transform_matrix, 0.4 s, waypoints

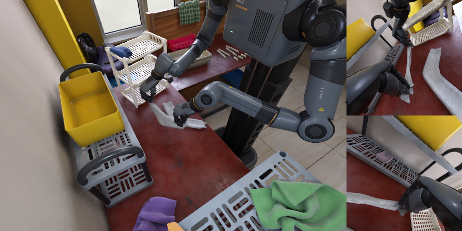R 482 -209 118, -1 0 -100, 99 -15 -1, 0, tips 15 41 125, 24 48 124, 6 53 127, -13 47 121. L 400 2 120, 0 0 -100, -73 69 0, 0, tips 16 -41 125, 24 -49 124, 6 -51 127, -13 -48 121. Base. Camera 666 444 743, -29 -59 -75, -88 47 -3
right matrix: 0.151 0.988 -0.009 0.482 0.988 -0.151 -0.002 -0.209 -0.003 -0.009 -1.000 0.118; gripper: 0.000; thumb: 0.015 0.041 0.125; index: 0.024 0.048 0.124; middle: 0.006 0.053 0.127; ring: -0.013 0.047 0.121
left matrix: -0.688 -0.725 -0.003 0.400 -0.725 0.688 0.003 0.002 0.000 0.005 -1.000 0.120; gripper: 0.000; thumb: 0.016 -0.041 0.125; index: 0.024 -0.049 0.124; middle: 0.006 -0.051 0.127; ring: -0.013 -0.048 0.121
base: 0.000 0.000 0.000

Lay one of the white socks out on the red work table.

right matrix: 0.117 0.993 -0.004 0.397 0.993 -0.117 -0.003 -0.214 -0.003 -0.004 -1.000 0.070; thumb: 0.018 0.059 0.118; index: 0.023 0.043 0.122; middle: 0.006 0.045 0.123; ring: -0.013 0.048 0.121
left matrix: -0.666 -0.746 -0.001 0.315 -0.746 0.666 0.001 -0.004 0.000 0.002 -1.000 0.072; thumb: 0.019 -0.059 0.119; index: 0.024 -0.042 0.122; middle: 0.006 -0.043 0.123
